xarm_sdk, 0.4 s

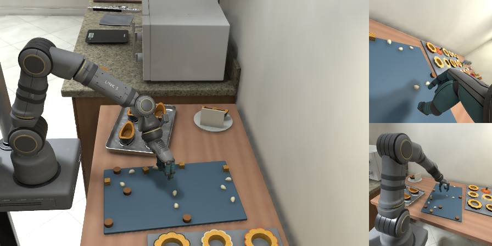R 472 -103 941, -1 0 -100, 52 -85 -1, 22, tips 13 15 104, 13 63 105, 6 37 62. Base. Camera 412 -975 1746, 10 81 -58, 99 -9 5
arm.set_servo_cartesian([472.2, -103.2, 941.2, -179.6, 0.2, 31.5])
arm.set_gripper_position(235)
arm.move_thumb(12.8, 15.1, 104.2)
arm.move_index(12.7, 62.8, 105.4)
arm.move_middle(5.6, 37.0, 62.1)
base.move(0.0, 0.0, 0.0)

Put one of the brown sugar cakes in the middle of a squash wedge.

arm.set_servo_cartesian([513.5, -197.6, 936.9, -179.8, 0.1, 15.6])
arm.set_gripper_position(236)
arm.move_thumb(12.8, 14.8, 104.5)
arm.move_index(12.7, 62.4, 105.6)
arm.move_middle(5.6, 37.1, 62.2)
base.move(-0.1, -0.1, 0.0)
